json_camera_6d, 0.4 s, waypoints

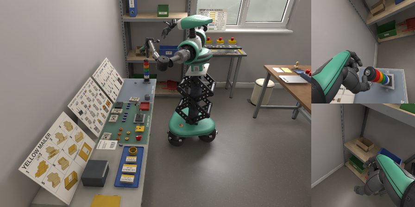R 87 -788 2333, -36 84 41, -31 -52 80, 43, tips 15 7 124, 15 86 125, 6 44 74, -10 40 66, -21 39 60. L -96 -449 1918, -1 83 56, 50 49 -72, 18, tips 17 -24 106, 17 -70 107, 7 -44 74, -9 -40 66, -21 -38 59. Base. Camera 942, -1 -84 -55
{"right": {"position": [0.087, -0.788, 2.333], "rotation": [-0.880, -0.158, -0.449, -0.313, -0.517, 0.797], "gripper": 0.043, "thumb": [0.015, 0.007, 0.124], "index": [0.015, 0.086, 0.125], "middle": [0.006, 0.044, 0.074], "ring": [-0.010, 0.040, 0.066], "little": [-0.021, 0.039, 0.060]}, "left": {"position": [-0.096, -0.449, 1.918], "rotation": [0.868, -0.275, 0.414, 0.497, 0.489, -0.717], "gripper": 0.018, "thumb": [0.017, -0.024, 0.106], "index": [0.017, -0.070, 0.107], "middle": [0.007, -0.044, 0.074], "ring": [-0.009, -0.040, 0.066], "little": [-0.021, -0.038, 0.059]}, "base": [0.000, 0.000, 0.000]}

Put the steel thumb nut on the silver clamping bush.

{"right": {"position": [0.087, -0.788, 2.333], "rotation": [-0.880, -0.159, -0.447, -0.312, -0.517, 0.797], "gripper": 0.042, "thumb": [0.015, 0.007, 0.124], "index": [0.015, 0.086, 0.125], "middle": [0.006, 0.044, 0.073], "ring": [-0.010, 0.040, 0.066], "little": [-0.022, 0.039, 0.060]}, "left": {"position": [-0.096, -0.459, 1.911], "rotation": [0.868, -0.275, 0.413, 0.496, 0.488, -0.718], "gripper": 0.018, "thumb": [0.017, -0.024, 0.106], "index": [0.017, -0.070, 0.108], "middle": [0.007, -0.044, 0.074], "ring": [-0.010, -0.040, 0.066], "little": [-0.021, -0.039, 0.060]}, "base": [0.000, 0.000, 0.000]}
